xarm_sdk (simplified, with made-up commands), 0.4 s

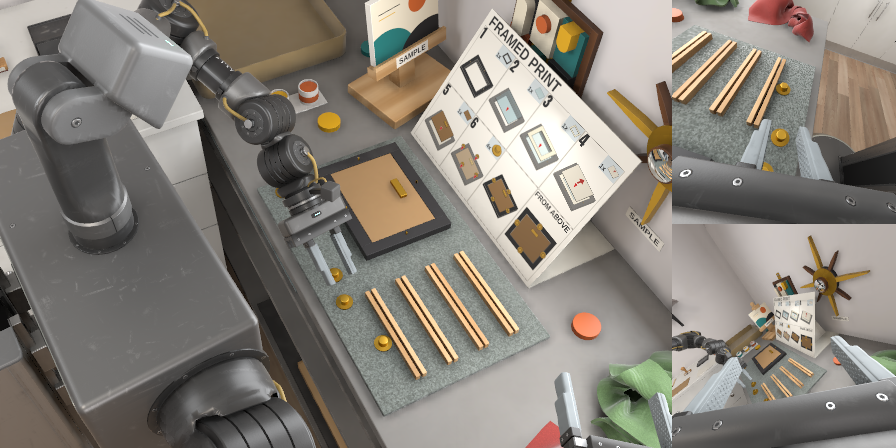R 470 -363 339, 55 82 -14, 77 -57 -27, 110. L 387 94 72, 1 -81 -59, -100 -3 2, 32. Base. Camera 4 -521 1165, 32 51 -80, 85 -52 0
right.set_servo_cartesian([470.4, -363.4, 339.3, -117.5, -72.0, -7.7])
right.set_gripper_position(850)
left.set_servo_cartesian([387.2, 93.6, 72.4, 178.4, -53.7, -87.1])
left.set_gripper_position(247)
base.move(0.0, 0.0, 0.0)

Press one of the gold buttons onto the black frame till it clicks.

right.set_servo_cartesian([470.6, -363.2, 339.2, -117.5, -72.0, -7.7])
left.set_servo_cartesian([384.9, 86.6, 51.8, 179.8, -53.5, -88.9])
base.move(-0.2, 0.0, 0.0)
